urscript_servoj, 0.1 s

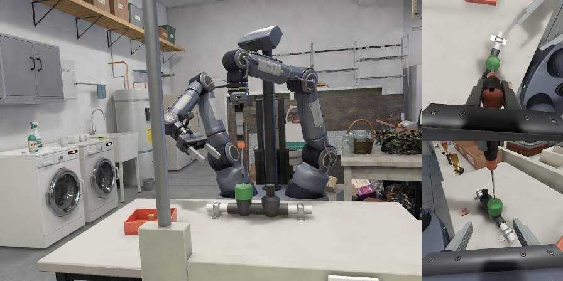R joints 20 -10 -4 123 44 65 69, 353 -196 189, 38 76 -53, 90 -45 0, 77. L joints -50 40 -8 53 -10 102 143, 425 -74 285, 1 1 -100, -98 -18 -1, 32. Torso joints 413. Base. Camera 1521 81 373, -97 -22 -10, -22 97 -5
servoj([0.3525, -0.1711, -0.0722, 2.1476, 0.7656, 1.1406, 1.2050]) # right
rq_move(76) # right
servoj([-0.8782, 0.6923, -0.1337, 0.9206, -0.1789, 1.7723, 2.5035]) # left
rq_move(181) # left
set_torso([0.413])
set_base([0.000, 0.000, 0.0000])

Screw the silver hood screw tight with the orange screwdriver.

servoj([-0.8714, 0.6880, -0.1324, 0.9463, -0.1721, 1.7526, 2.5030]) # left
rq_move(200) # left
set_base([0.000, 0.000, -0.0005])
